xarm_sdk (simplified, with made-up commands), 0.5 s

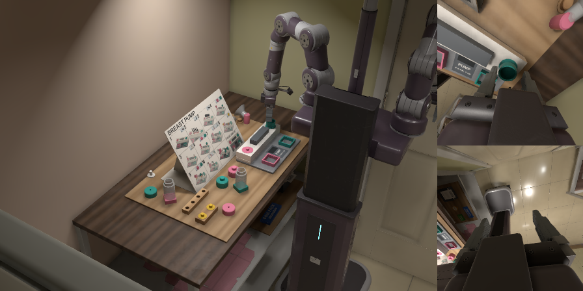R 288 -199 1140, 0 0 -100, 0 -100 0, 94. L 179 449 975, 0 0 -100, 92 40 0, 54. Base. Camera -1659 -435 2250, 69 44 -58, 54 -84 0
right.set_servo_cartesian([288.2, -198.7, 1140.1, 180.0, 0.1, 0.0])
right.set_gripper_position(850)
left.set_servo_cartesian([178.6, 449.3, 974.8, -180.0, -0.1, 113.5])
left.set_gripper_position(492)
base.move(0.0, 0.0, 0.0)

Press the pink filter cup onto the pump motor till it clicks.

right.set_servo_cartesian([288.1, -197.7, 1140.1, 180.0, 0.1, 0.0])
left.set_servo_cartesian([182.5, 562.3, 986.4, -179.8, -0.3, 113.5])
left.set_gripper_position(546)
base.move(-0.2, -0.1, 0.0)
